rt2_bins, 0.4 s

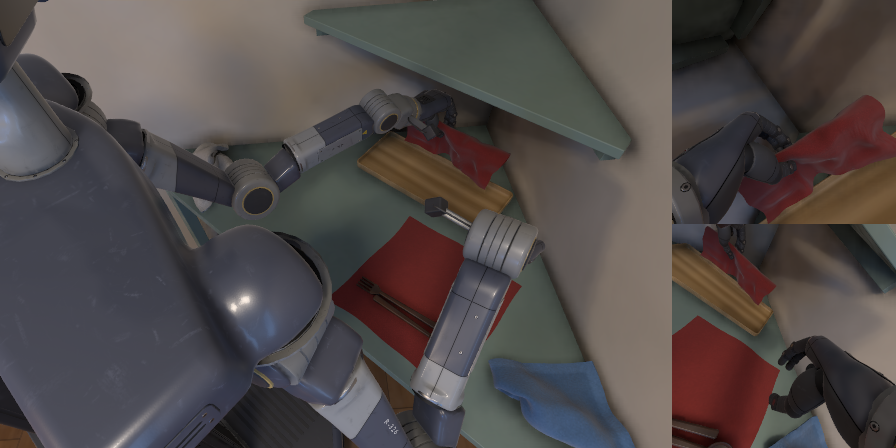R 446 -320 152, 0 0 -100, 100 0 0, 45, tips 15 17 124, 24 77 125, 6 77 126, -10 40 66, -22 39 59. L 746 -45 101, 42 -16 -89, -89 11 -44, 10, tips 15 -30 125, 24 -56 126, 7 -55 126, -10 -43 56, -22 -42 51. Base. Camera 15 -381 776, 42 42 -81, 66 -75 -5

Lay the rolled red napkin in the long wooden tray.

0 128 128 128 128 128 128 134 128 128 128 128 128 128 128 128 128 128 128 128 128 128 128 113 128 116 128 156 128 254 128 128 128 128 128 128 128 128 128 128 128 128 128 128 128 128 128 128
